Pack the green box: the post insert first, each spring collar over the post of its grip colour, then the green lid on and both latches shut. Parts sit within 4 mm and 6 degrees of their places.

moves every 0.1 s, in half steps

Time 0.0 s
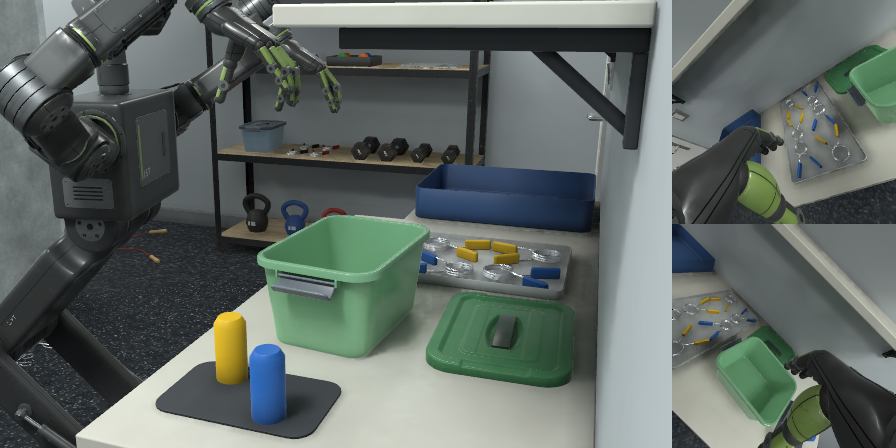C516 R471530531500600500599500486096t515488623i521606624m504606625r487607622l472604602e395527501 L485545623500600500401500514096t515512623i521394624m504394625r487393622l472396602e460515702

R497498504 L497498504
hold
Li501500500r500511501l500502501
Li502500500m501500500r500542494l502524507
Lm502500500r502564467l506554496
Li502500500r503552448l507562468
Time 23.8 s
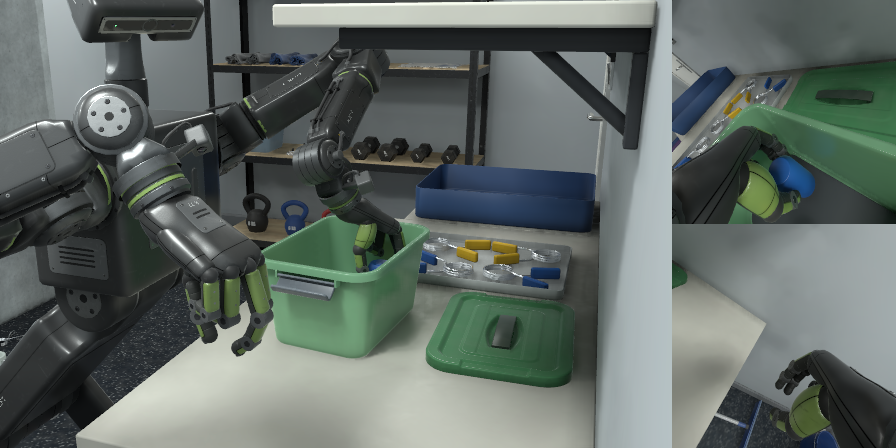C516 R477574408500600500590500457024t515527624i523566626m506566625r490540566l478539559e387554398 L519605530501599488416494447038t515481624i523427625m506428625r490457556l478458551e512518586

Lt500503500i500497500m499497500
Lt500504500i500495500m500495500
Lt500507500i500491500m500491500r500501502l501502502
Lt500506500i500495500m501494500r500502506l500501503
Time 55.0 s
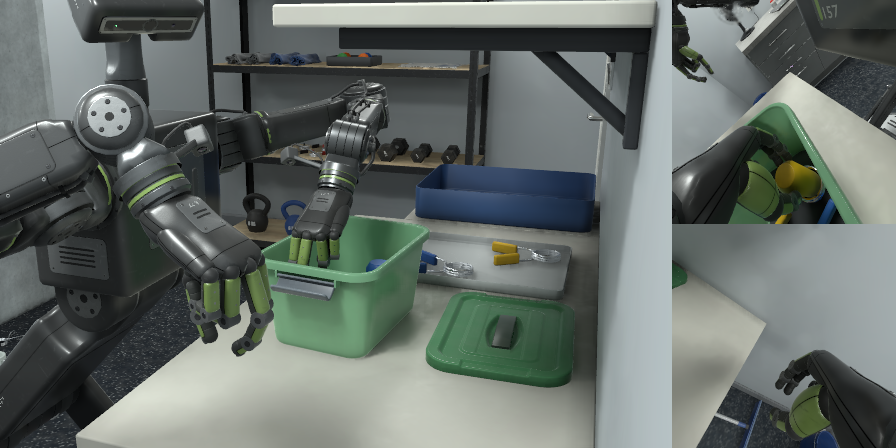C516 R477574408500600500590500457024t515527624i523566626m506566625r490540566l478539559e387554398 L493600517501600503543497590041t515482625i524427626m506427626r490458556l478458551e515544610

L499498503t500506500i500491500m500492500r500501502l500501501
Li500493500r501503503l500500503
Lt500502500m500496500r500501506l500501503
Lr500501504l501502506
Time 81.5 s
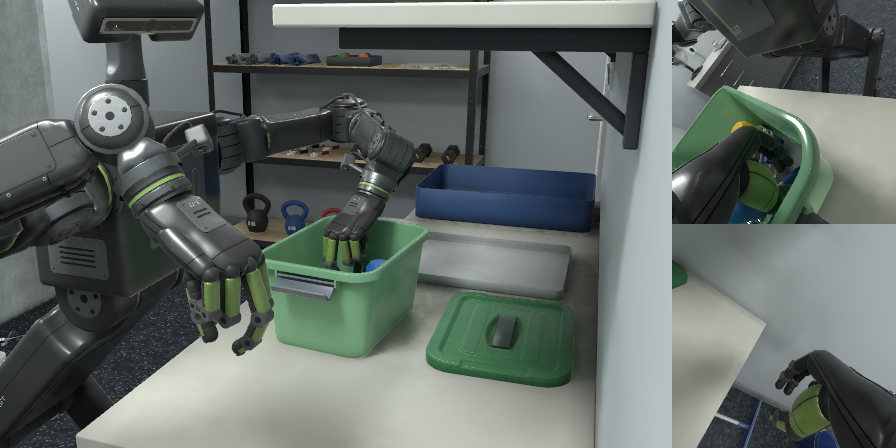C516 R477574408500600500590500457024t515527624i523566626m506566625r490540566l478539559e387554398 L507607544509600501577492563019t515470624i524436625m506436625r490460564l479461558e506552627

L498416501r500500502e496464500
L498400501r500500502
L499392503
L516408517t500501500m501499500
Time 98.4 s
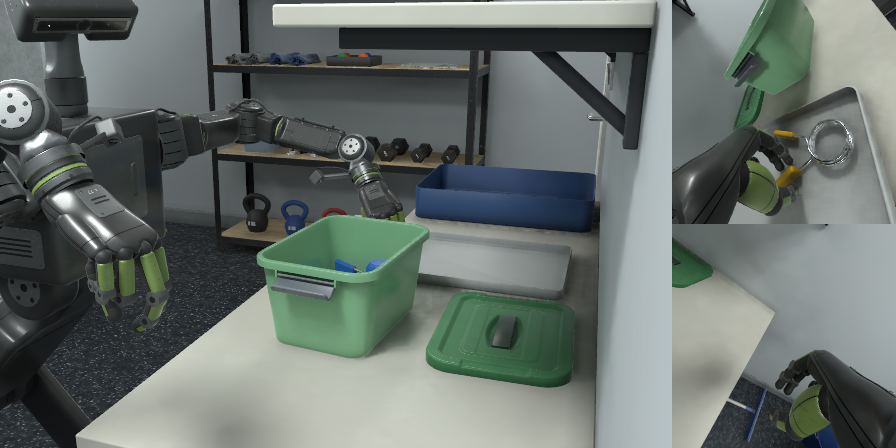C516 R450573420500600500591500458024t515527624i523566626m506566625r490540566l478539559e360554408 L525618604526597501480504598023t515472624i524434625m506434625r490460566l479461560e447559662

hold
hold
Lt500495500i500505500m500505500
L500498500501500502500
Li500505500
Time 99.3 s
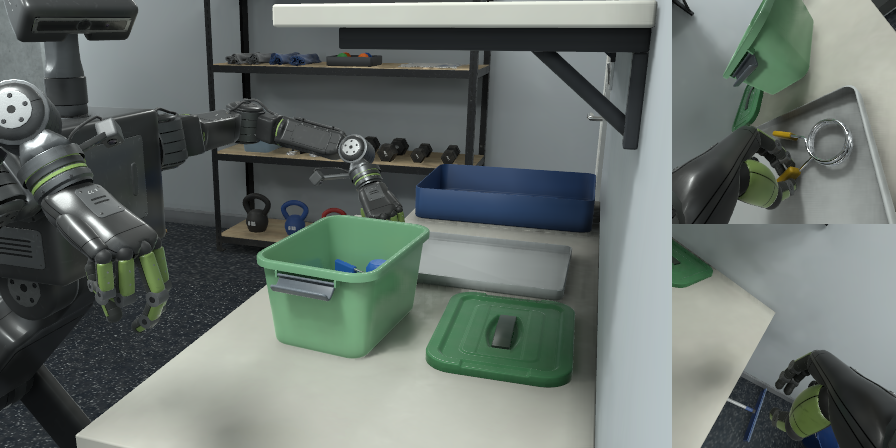C516 R450573420500600500591500458024t515527624i523566626m506566625r490540566l478539559e360554408 L525618604525597501480504598009t515466625i524442626m506443626r490460566l479461560e447559662

Lt501491497i499504498m500504498r500500499l500500499
Lt502480492i498509496m500507495r500500497l500500498
Lt503472488i497512495m499510494l501500497
L500498500t503474489r500500497
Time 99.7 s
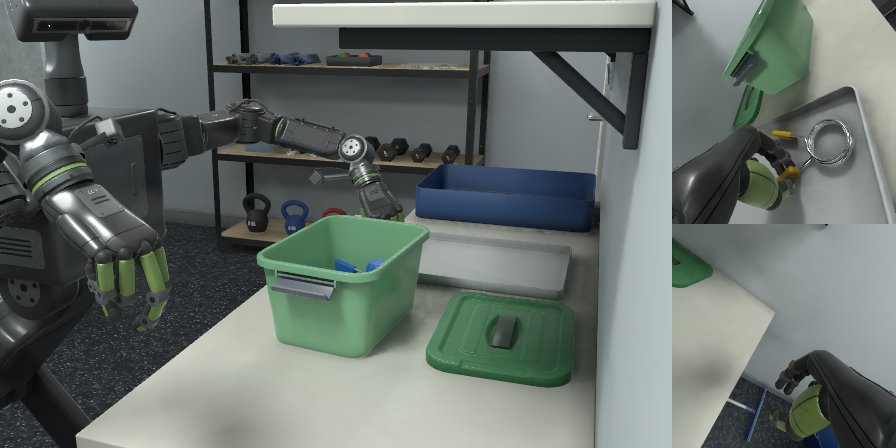C516 R450573420500600500591500458024t515527624i523566626m506566625r490540566l478539559e360554408 L525618604525597501480504598006t515464624i523443625m506443625r490460564l479461557e447559662

Lm499511495r500500497l501499497
Li498512495r500500497
Lr500500497l500500498
Lt503476490m499511494r500500497l500500498
hold
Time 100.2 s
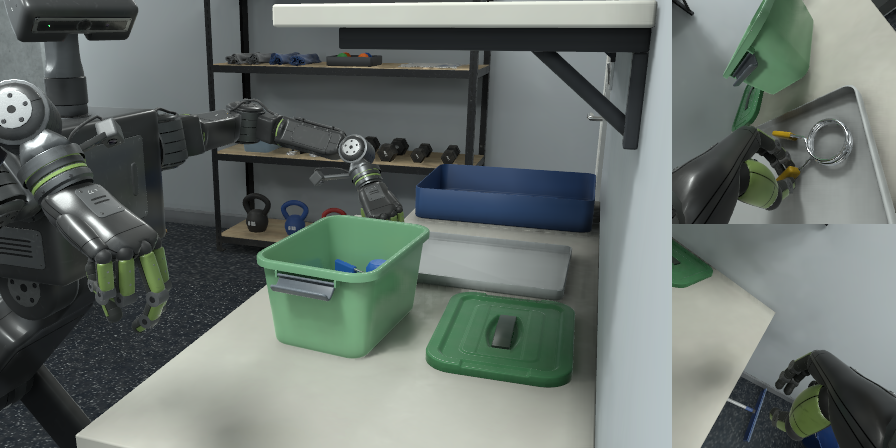C516 R450573420500600500591500458024t515527624i523566626m506566625r490540566l478539559e360554408 L525618604525597501480504598005t515464624i523443625m506443625r491460560l479461554e447559662

Lr500499497l500499498
L501498497
hold
Lr499499499l500499499
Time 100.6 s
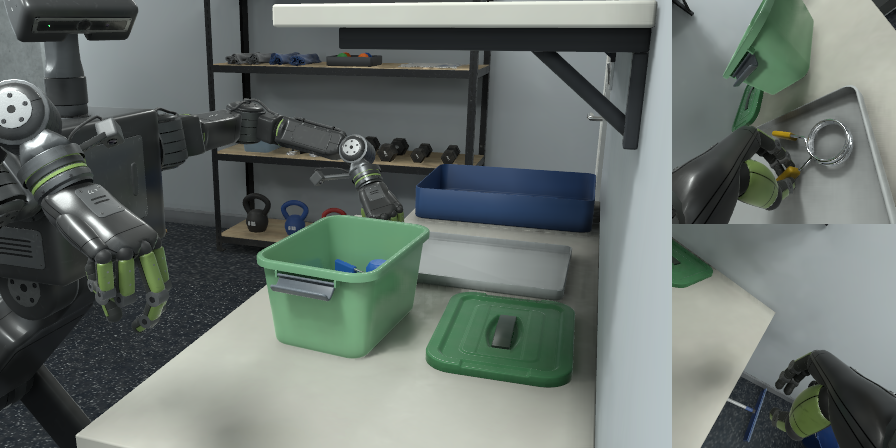C516 R450573420500600500591500458024t515527624i523566626m506566625r490540566l478539559e360554408 L526618604525597501480504598005t515464624i523443625m505444625r490459557l479459552e447559662

L499498498
hold
Lr500499499l500499499
L500488500
L500468500
L496444493
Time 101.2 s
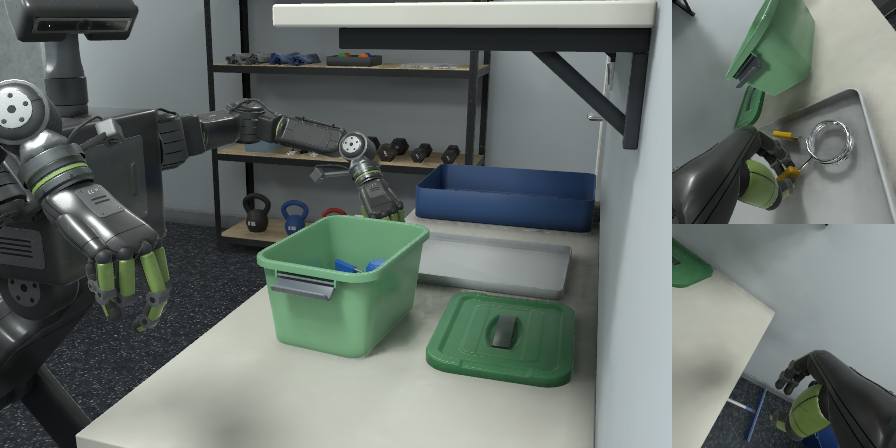C516 R450573420500600500591500458024t515527624i523566626m506566625r490540566l478539559e360554408 L526615604525597501480504598005t515464624i523443625m505444625r490458556l478458551e447558662

L494424480500502500500
L493410465500504500500
L492406455500506500500
L490408447500508500500
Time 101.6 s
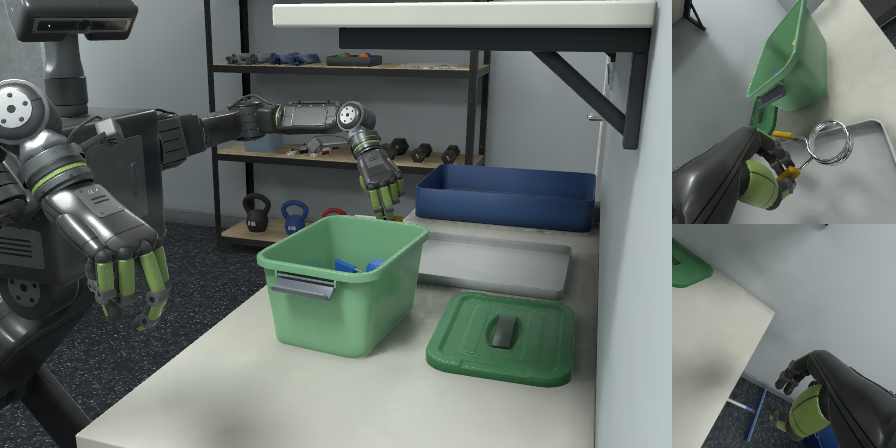C516 R450573420500600500591500458024t515527624i523566626m506566625r490540566l478539559e360554408 L524597597526597500483504598005t515464624i523443625m505444625r490458556l478458551e449557661

L489412440500508500500e534474479
L488424430500508500500e537466476
L486440417500508500500
L484458406498506501500
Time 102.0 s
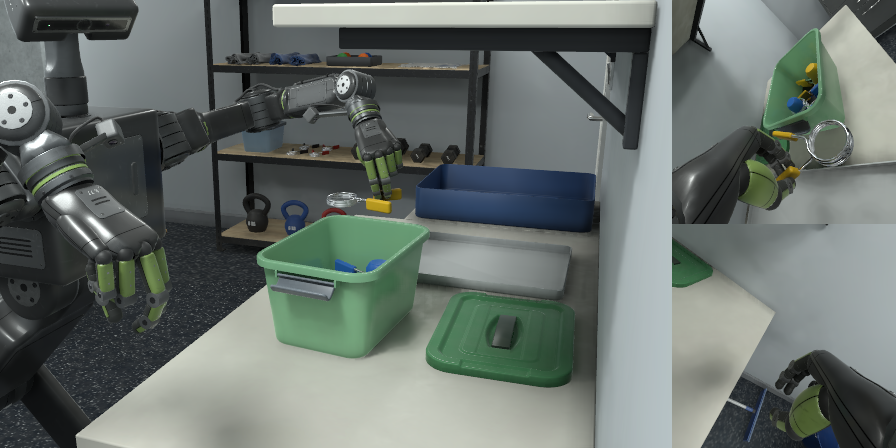C516 R450574420500600500591500458024t515527624i523566626m506566625r490540566l478539559e360554408 L522581581526597499489504599005t515464624i523443625m505444625r490458556l478458551e457550656

L483476400498506501500
L481490397500506500500
L483494396500506500500
L483498396498508501500e550466444
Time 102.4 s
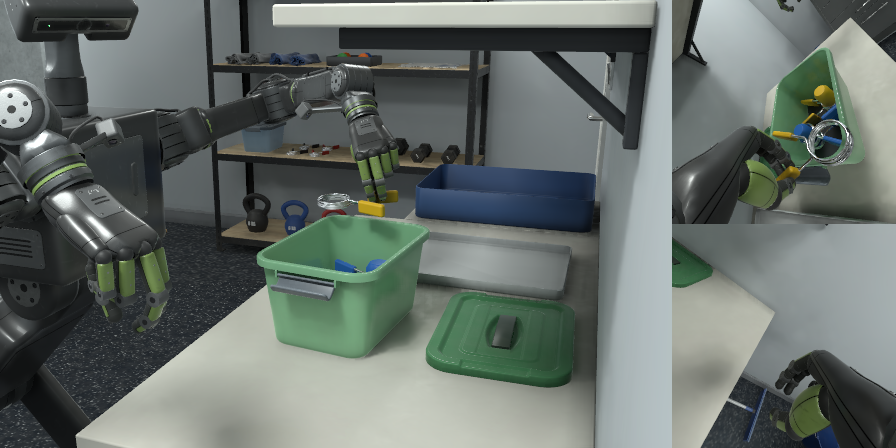C516 R450573420500600500591500458024t515527624i523566626m506566625r490540566l478539559e360554408 L519577559525597498493504600005t515464624i523443625m505444625r490458556l478458551e469544646

L481498397497508499500
L481496397499506498500
L481498397500506500500
L483498400498506501500e539472425
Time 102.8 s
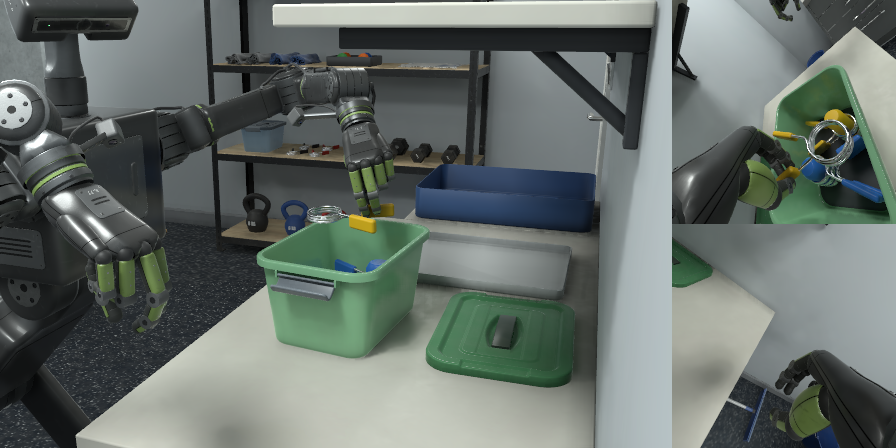C516 R450573419500600500591500458024t515527624i523566626m506566625r490540566l478539559e360554408 L515578535525597497499504600005t515464624i523443625m505444625r490458556l478458551e480537631

L483498407497506499500
L485498424
L490502447497504499500
L494502472
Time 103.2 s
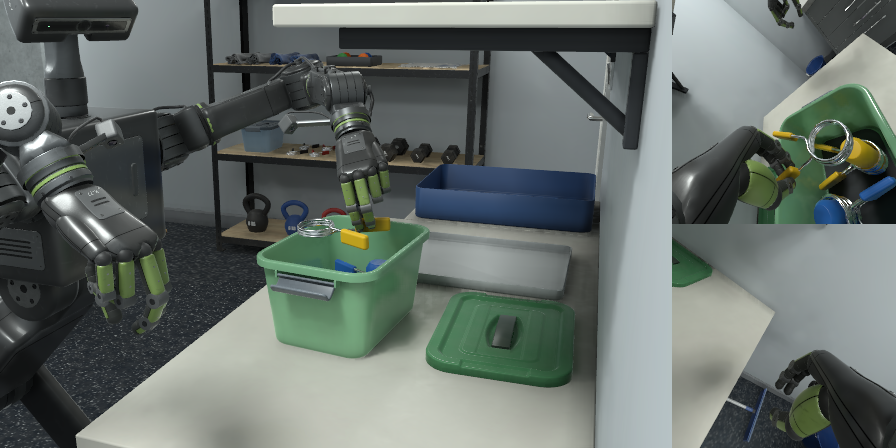C516 R450574419500600500591500458024t515527624i523566626m506566625r490540566l478539559e360554408 L513578518525597495503505600005t515464624i523443625m505444625r490458556l478458551e486534618

L496500493
hold
hold
hold
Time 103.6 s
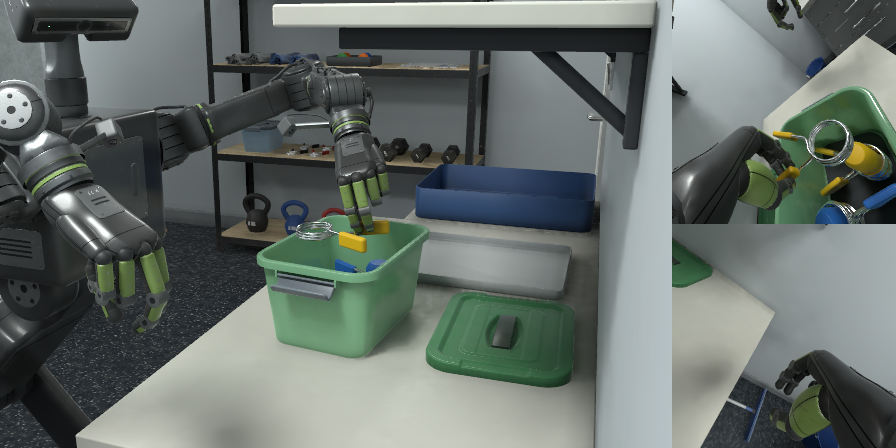C516 R450574419500600500591500458024t515527624i523566626m506566625r490540566l478539559e360554408 L512578516525597494503505600005t515464624i523443625m505444625r490458556l478458551e486534617

hold
Lt502476490m500511495r500499500
L498498505
hold
L498496505
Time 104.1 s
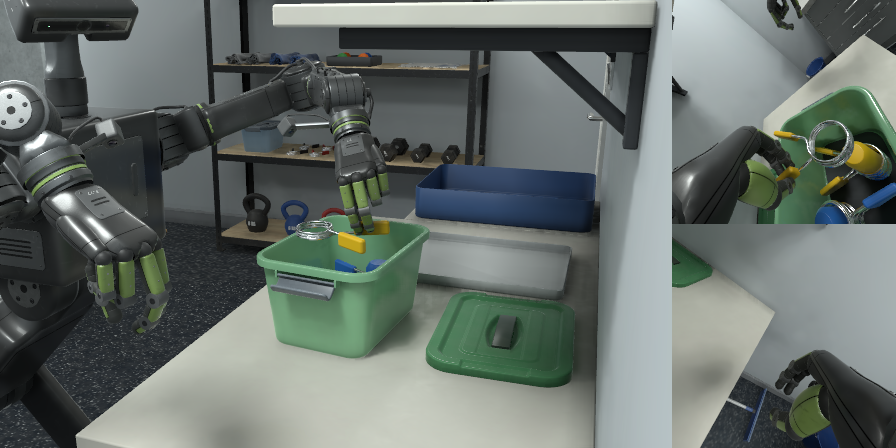C516 R450574419500600500591500458024t515527624i523566626m506566625r490540566l478539559e360554408 L512579517525597494503505600005t514464624i523443625m505443625r490457556l478458551e486534617

hold
hold
L499518503
L499542503500498500500e504508498
L497560504
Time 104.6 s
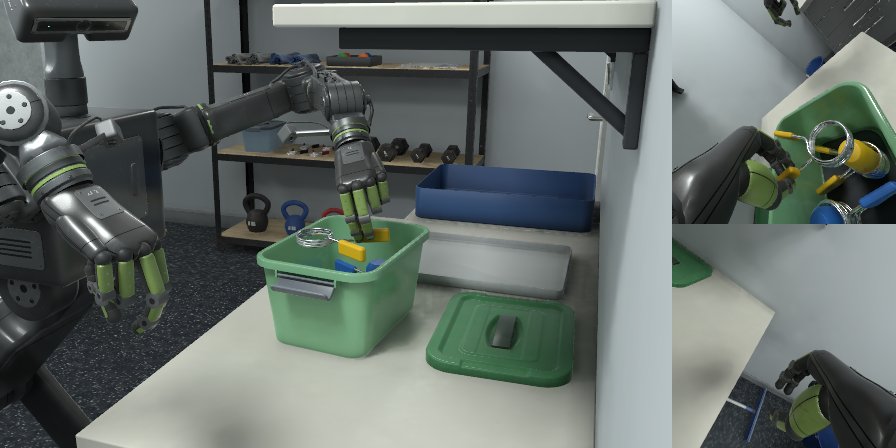C516 R450574419500600500591500458024t515527624i523566626m506566625r490540566l478539559e360554408 L512583517525597494502505600005t514464624i523443625m505443625r490457556l478458551e487535617

L495564503500498500500
L496562502
L498552501
L497546504
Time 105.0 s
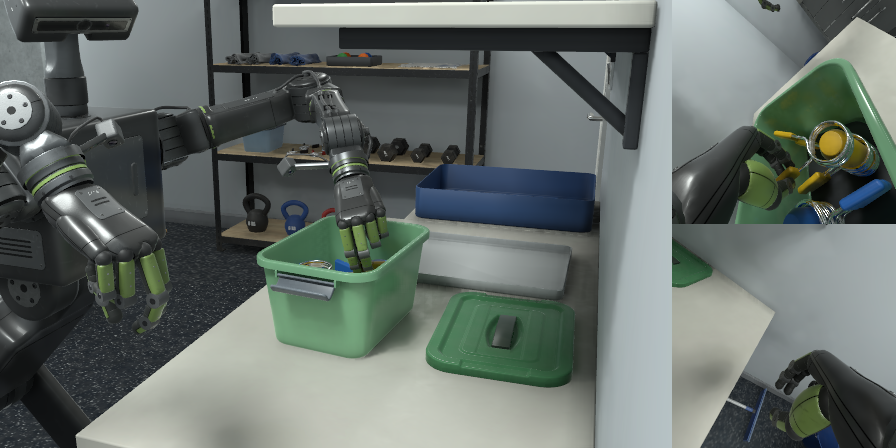C516 R450574419500600500591500458024t515527624i523566626m506566625r490540566l478539559e360554408 L512597517524597495501505600005t514464624i523443625m505443625r490457556l478458551e488540617

L499542503
L498534501e503506494
L498528501e503504494
L499514503
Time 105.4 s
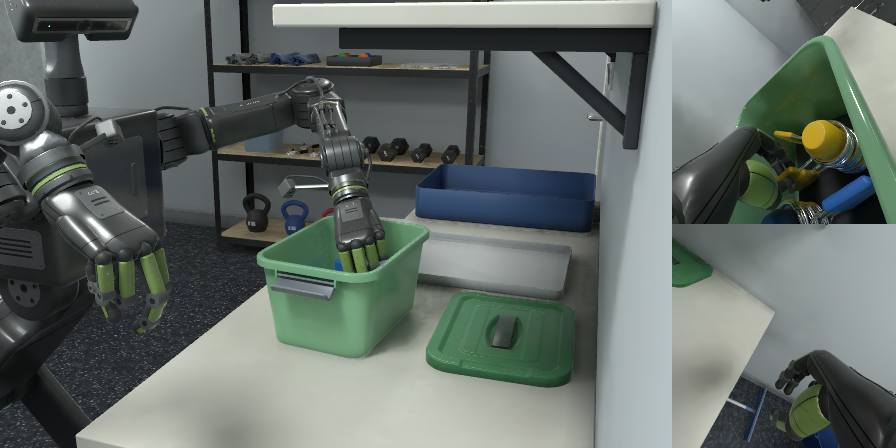C516 R450573419500600500591500458024t515527624i523566626m506566625r490540566l478539559e360554408 L512605517524597495502505600005t514464624i523443625m505443625r490457556l478458551e489543616

hold
hold
hold
Lt501488496i499506498m500506497
Lt499500500i500501500m500501500
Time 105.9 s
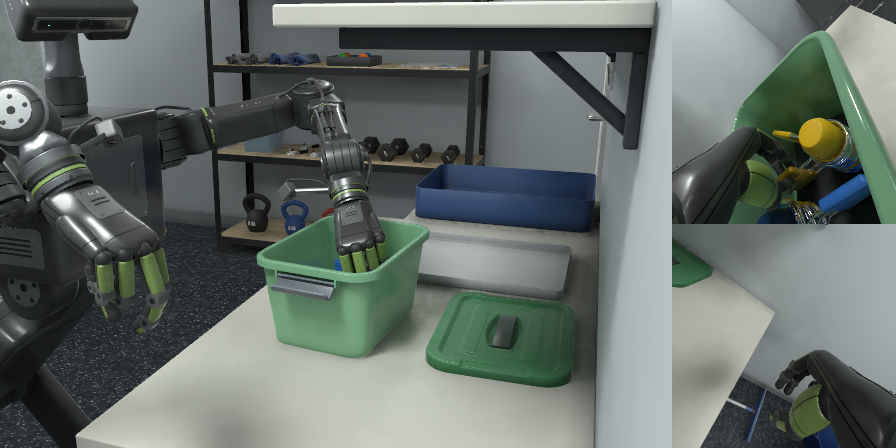C516 R450574419500600500591500458024t515527624i523566626m506566625r490540566l478539559e360554408 L512606517524597495502505600006t514464624i523443625m505443625r490457556l478458551e489543616

Lt500502500i500498500m500498500
Lt500504500i500496500m500496500
Li500495500m500495500
Lt500503500
